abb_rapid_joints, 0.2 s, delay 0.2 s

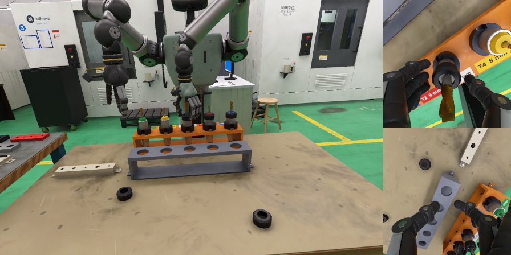R joints 131 28 -134 86 -70 37 -69, 597 -258 268, 0 1 -100, -87 -49 -1, 23, tips 0 -21 145, 23 103 129, 0 20 147, -23 103 129. L joints 134 -4 -124 116 -39 25 -99, 385 -47 171, 0 -1 -100, -61 -79 1, 61, tips 0 39 145, 23 -37 147, 0 -39 147, -23 -37 147. Torso joints 676. Base. Camera 1265 -28 450, -93 0 -36, 2 100 -5
T_ROB_R: MoveAbsJ [130.7,28.4,-134.0,86.0,-70.2,36.5,-69.3], vmax, fine, tool0;
T_ROB_R: g_MoveTo 23.3;
T_ROB_R: Set_thumb [0.0,-21.5,145.0];
T_ROB_R: Set_index [23.0,102.7,129.1];
T_ROB_R: Set_middle [0.0,19.5,146.9];
T_ROB_R: Set_ring [-23.0,102.7,129.1];
T_ROB_L: MoveAbsJ [134.1,-3.9,-123.6,116.2,-38.8,25.3,-98.9], vmax, fine, tool0;
T_ROB_L: g_MoveTo 60.6;
T_ROB_L: Set_thumb [0.0,39.3,144.8];
T_ROB_L: Set_index [23.0,-36.5,146.8];
T_ROB_L: Set_middle [0.0,-39.0,146.7];
T_ROB_L: Set_ring [-23.0,-37.3,146.7];
Set_torso [675.7];
Set_base [0.0,0.0,0.0];

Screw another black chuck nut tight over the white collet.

T_ROB_R: Set_thumb [0.0,-21.7,144.9];
T_ROB_R: Set_index [23.0,102.4,129.4];
T_ROB_R: Set_middle [0.0,19.6,146.9];
T_ROB_R: Set_ring [-23.0,102.8,129.3];
T_ROB_L: MoveAbsJ [128.4,-0.6,-118.2,115.6,-47.7,23.4,-49.2], vmax, fine, tool0;
T_ROB_L: g_MoveTo 59.6;
T_ROB_L: Set_index [23.0,-36.8,146.9];
T_ROB_L: Set_middle [0.0,-37.7,146.7];
T_ROB_L: Set_ring [-23.0,-37.5,146.8];
Set_base [-0.1,0.0,0.0];
